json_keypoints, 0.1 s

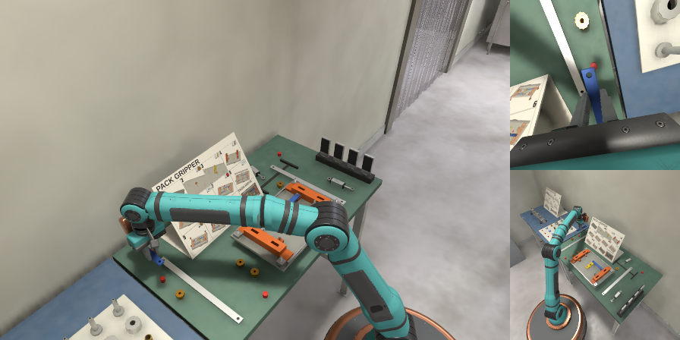R 778 441 109, 0 0 -100, 7 100 0, 19. Base. Camera -21 850 1130, 50 -59 -63, -77 -63 -2
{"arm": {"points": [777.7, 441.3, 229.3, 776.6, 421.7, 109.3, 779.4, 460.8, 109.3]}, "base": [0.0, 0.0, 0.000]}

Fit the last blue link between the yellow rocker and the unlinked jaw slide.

{"arm": {"points": [716.1, 415.7, 234.9, 714.0, 401.5, 115.0, 718.7, 429.4, 114.9]}, "base": [-0.2, 0.2, 0.000]}
